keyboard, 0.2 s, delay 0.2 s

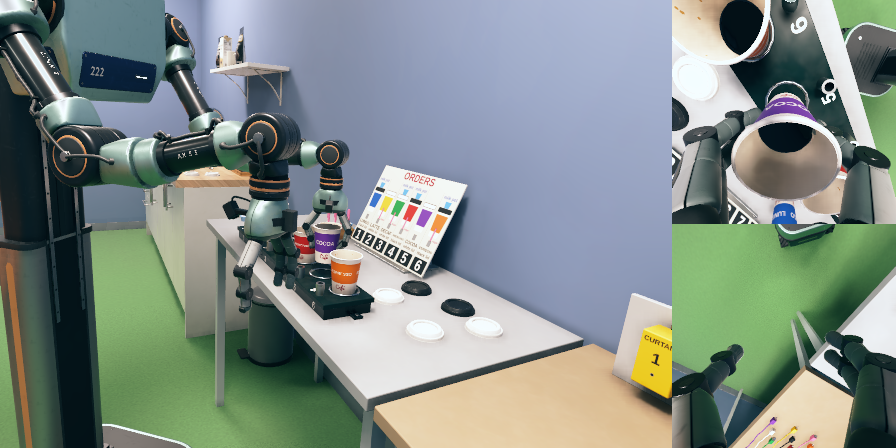R -90 276 651, 0 100 0, 42 0 91, 91, tips 0 -55 145, 12 53 147, -12 53 146. L 1 336 1116, 0 100 0, -100 0 7, 53, tips 0 38 145, 12 -31 146, -12 -32 147. Base. Camera 459, 2 24 97, 100 -7 0

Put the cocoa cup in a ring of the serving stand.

L> a1 f11 x15
